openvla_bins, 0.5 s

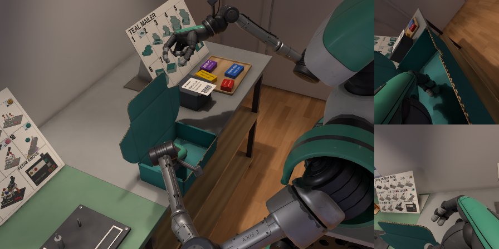R -38 -200 1164, -37 91 -19, -88 -27 40, 40, tips 14 19 125, 23 74 126, 6 74 125, -10 40 66, -21 39 59. L -44 146 1192, -20 66 72, -42 61 -67, 61, tips 12 -9 124, 22 -85 125, 6 -85 125, -10 -40 64, -21 -39 58. Base. Camera 1635, -1 -77 -64

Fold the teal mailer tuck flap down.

103 160 127 122 135 119 105 128 128 128 128 128 128 128 128 128 128 128 128 128 128 128 128 128 128 128 128 128 162 128 128 128 128 128 128 128 128 128 128 128 128 128 128 128 128 128 128
